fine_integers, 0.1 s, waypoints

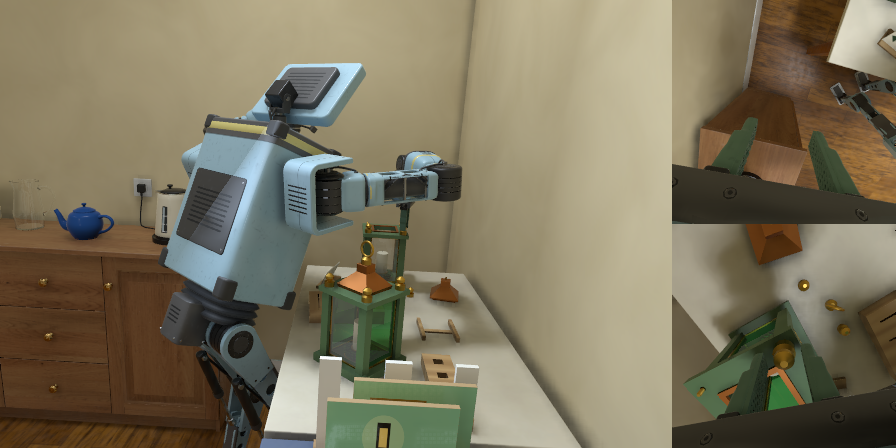R 528 -140 230, 0 0 -100, -88 -47 -1, 36. L 469 401 390, 0 0 -100, -70 -72 0, 55. Base. Camera -795 -1133 622, 69 69 -24, 71 -70 5
52812,-14041,23006,-26877,16181,-41,3618,46874,40070,39007,29103,-11811,-18,5506,0,0,0

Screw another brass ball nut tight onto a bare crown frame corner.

52809,-14020,25822,-26922,16098,-48,3618,46858,40078,39011,29082,-11899,11,5506,14,-4,0
